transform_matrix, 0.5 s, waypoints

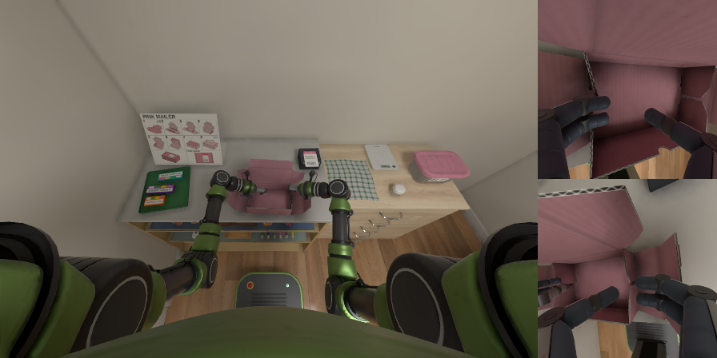R 524 -139 983, 40 28 -87, -5 -95 -32, 19, tips 0 -19 129, 12 18 130, -12 18 130. L 538 61 926, 19 -37 -91, -13 -93 35, 41, tips 0 30 129, 12 -29 130, -12 -29 131. Base. Head 0 57. Camera 99 0 1753, 54 0 -84, 0 -100 0
right matrix: 0.913 -0.048 0.405 0.524 -0.173 -0.945 0.277 -0.139 0.369 -0.323 -0.871 0.983; gripper: 0.019; thumb: 0.000 -0.019 0.129; index: 0.012 0.018 0.130; middle: -0.012 0.018 0.130
left matrix: 0.973 -0.132 0.187 0.538 -0.055 -0.928 -0.368 0.061 0.222 0.348 -0.911 0.926; gripper: 0.041; thumb: 0.000 0.030 0.129; index: 0.012 -0.029 0.130; middle: -0.012 -0.029 0.131
base: 0.000 0.000 0.000
head: 0.001 1.000

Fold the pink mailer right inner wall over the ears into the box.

right matrix: 0.914 -0.046 0.403 0.520 -0.272 -0.808 0.522 -0.236 0.302 -0.587 -0.751 0.957; gripper: 0.020; index: 0.012 0.017 0.131
left matrix: 0.976 -0.132 0.171 0.538 -0.057 -0.921 -0.386 0.060 0.209 0.367 -0.907 0.918; gripper: 0.049; thumb: 0.000 0.029 0.129; index: 0.012 -0.043 0.136; middle: -0.012 -0.028 0.131
head: 0.003 1.000
